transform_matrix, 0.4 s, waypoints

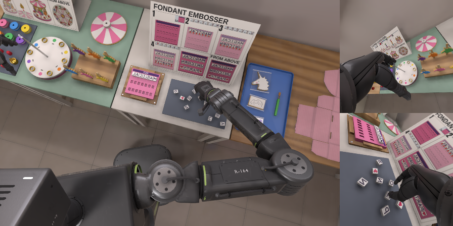R 371 -398 60, 0 2 -100, 95 30 1, 12, tips 12 22 105, 13 57 105, 5 36 62, -8 34 56, -18 33 50. L 510 204 350, 0 0 -100, -100 0 0, 81, tips 13 10 103, 18 -89 104, 3 -90 105, -11 -90 102, -24 -88 86. Base. Camera 140 -239 909, 20 -2 -98, -17 -99 -1
right matrix: -0.300 0.954 0.002 0.371 0.954 0.300 0.018 -0.398 0.017 0.007 -1.000 0.060; gripper: 0.012; thumb: 0.012 0.022 0.105; index: 0.013 0.057 0.105; middle: 0.005 0.036 0.062; ring: -0.008 0.034 0.056; little: -0.018 0.033 0.050
left matrix: 0.000 -1.000 -0.002 0.510 -1.000 0.000 0.001 0.204 -0.001 0.002 -1.000 0.350; gripper: 0.081; thumb: 0.013 0.010 0.103; index: 0.018 -0.089 0.104; middle: 0.003 -0.090 0.105; ring: -0.011 -0.090 0.102; little: -0.024 -0.088 0.086
base: 0.000 0.000 0.000

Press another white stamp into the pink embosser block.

right matrix: -0.326 0.945 0.004 0.363 0.945 0.326 0.006 -0.411 0.004 0.005 -1.000 0.045; thumb: 0.013 0.021 0.105; index: 0.013 0.056 0.105; middle: 0.005 0.036 0.061; ring: -0.008 0.034 0.055
left matrix: 0.000 -1.000 -0.001 0.510 -1.000 0.000 0.001 0.204 -0.001 0.001 -1.000 0.350
